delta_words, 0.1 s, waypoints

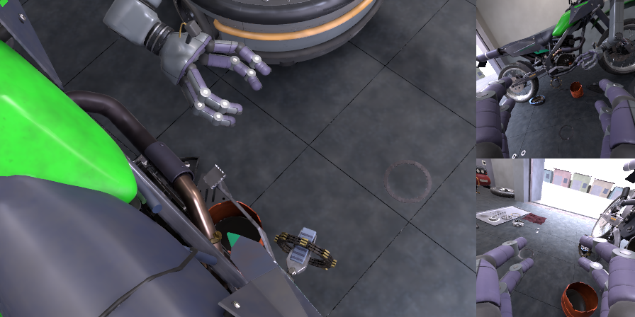R -77 1107 658, 81 28 -51, -46 -24 -86, 94, tips 22 -61 176, 22 53 176, -22 53 176, -22 -53 176. L 399 992 897, -67 7 -74, -67 37 64, 151, tips 22 88 176, 22 -88 176, -22 -88 176, -22 88 176. Camera 1488, -7 90 43, 100 8 0

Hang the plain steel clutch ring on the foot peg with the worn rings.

R right 14 down 6 near 1 tipnear 1 ccw 3 tipleft 4 close 13t500506500i500491497m500491497r500509497 L right 0
